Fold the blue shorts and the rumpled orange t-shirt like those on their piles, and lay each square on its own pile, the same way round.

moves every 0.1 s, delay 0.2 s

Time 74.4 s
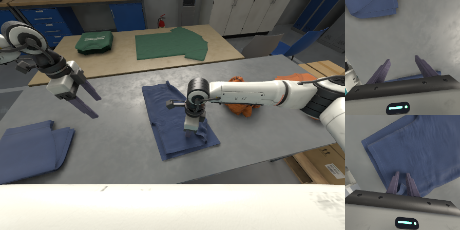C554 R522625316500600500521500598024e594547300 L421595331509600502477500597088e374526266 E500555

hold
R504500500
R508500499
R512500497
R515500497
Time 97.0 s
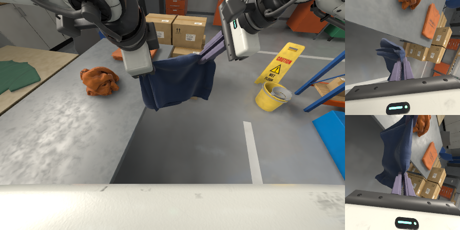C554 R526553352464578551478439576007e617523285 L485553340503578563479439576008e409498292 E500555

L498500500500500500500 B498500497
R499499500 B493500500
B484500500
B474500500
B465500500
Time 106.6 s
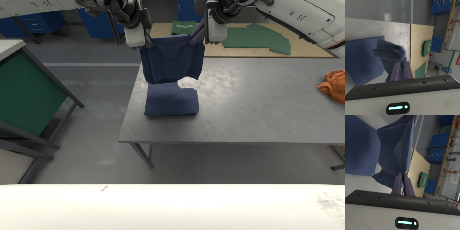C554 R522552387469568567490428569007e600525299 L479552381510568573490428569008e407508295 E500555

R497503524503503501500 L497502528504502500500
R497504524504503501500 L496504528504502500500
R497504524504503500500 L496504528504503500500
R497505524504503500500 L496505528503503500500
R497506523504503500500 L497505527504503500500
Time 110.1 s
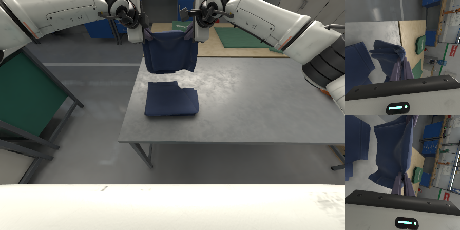C554 R519557413476560576497421561007e584529306 L475557411518560578497421562008e414518301 E500555

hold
R500505499 L500504499
R500511498 L500510498
R500517495 L500517495e496502499
R500520493500500501500 L501521492e495504499
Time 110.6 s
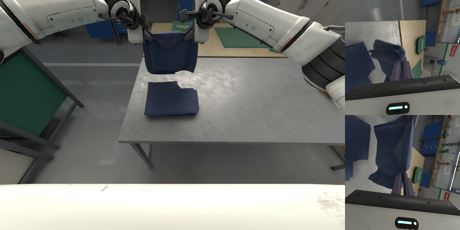C554 R519559412476560576497421561007e584529306 L475559411518560578497421562008e414518301 E500555

R500521490 L501520490500500500500
R501521487499500500500 L501521488499500500500
R501520485e511505496 L500519485499500500500
R501517483499501500500 L500518483499500500500
R500516481498500500500 L501516482499500500500
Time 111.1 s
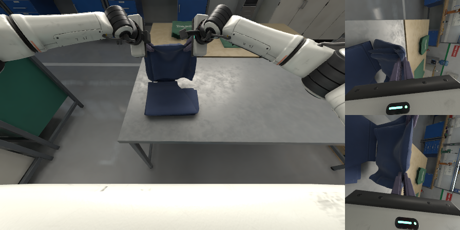C554 R519570407476561575498422562007e588535304 L476570405517561577497422562008e411521300 E500555

R501516481 L501515481499500500500
R501515481499500500500 L501515480499500500500
R501515480 L500515480499500500500
R500515480499500500500 L500514480499500500500
R500514480498500500500 L500514480498500500500
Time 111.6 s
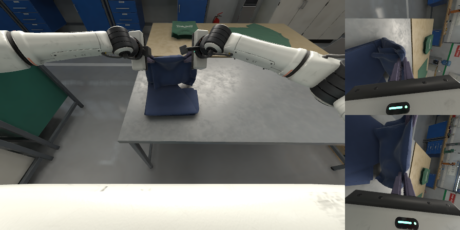C554 R519578398476562574498423564007e594538301 L476578396517563576497423564008e406524298 E500555

R501514480 L501515480
R501514480499500500500 L500515480499500500500
R501515481499500500500 L501514481499500500500
R500515481 L501514481499500500500e495502497
R500515481498500500500 L500515481499500500500e495503497
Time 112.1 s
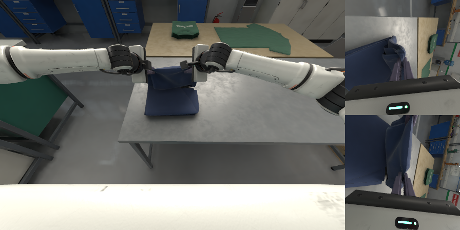C554 R519586387476564573498425566007e600542298 L476586385518564574497425566008e402528296 E500555

R501516481 L500515481499500500500
R500515481 L501516480499500500500
R500516480499500499500 L501516481499500500500
R501515481 L500515481499500500500
R501515481499500500500 L500515481498500500500
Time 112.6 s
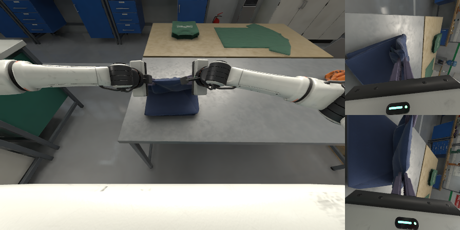C554 R520596375476566571498426567007e604547295 L477596373518566573497426567008e399532294 E500555

R501515480498500500500 L501515481
R501515480 L501516480499500500500
R500515481499500500500 L500515480
R500515480 L500515480499500500500
R500515480499500500500 L500515480e498506498
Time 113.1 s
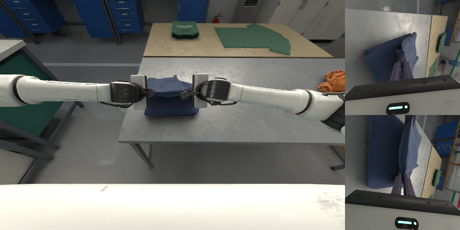C554 R520604364476568570498428569007e606551292 L477605362518568571497428569008e397537293 E500555

R501514481 L501514481499500500500
R501511485499500500500e503504496 L501511485499500500500
R500508489e502501498 L500508489
R500504494 L500505493499500500500
hold
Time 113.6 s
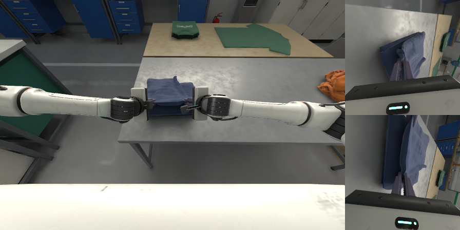C554 R520611355476569569498429570007e608555289 L478611353518569571497429570008e396541291 E500555

hold
hold
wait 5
R500500498 L500500499
R500501496 L500500497
R501502494 L500501494
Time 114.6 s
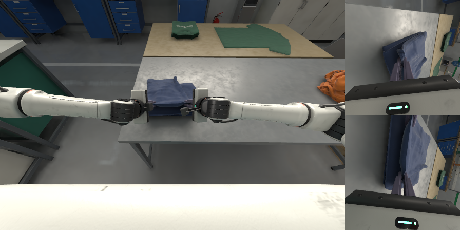C554 R520612354476569569498429570007e608556289 L478613352518569570497429571008e396541291 E500555

R501502493 L500502493
R501502493499499500500 L500502492
R501503493 L500502492
R501502494 L500502494
R501501495 L500501496
